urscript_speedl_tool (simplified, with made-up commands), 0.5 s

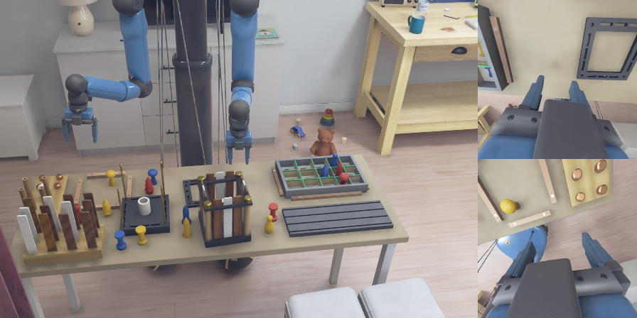R -590 1065 1575, -7 99 -8, -100 -7 -2, 94. L 16 1119 1516, 1 100 0, -100 1 -3, 52. Base. Camera 1226, 1 59 81, 100 -1 0

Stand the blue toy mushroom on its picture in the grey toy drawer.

right: speedl(in_tool([0.000, 0.000, 0.000, 0.00, 0.00, 0.00]), a=5)
right: rq_move(0)
left: speedl(in_tool([0.004, 0.235, 0.013, 0.00, 0.00, 0.00]), a=5)
left: rq_move(114)
set_base([0.000, 0.000, 0.000])
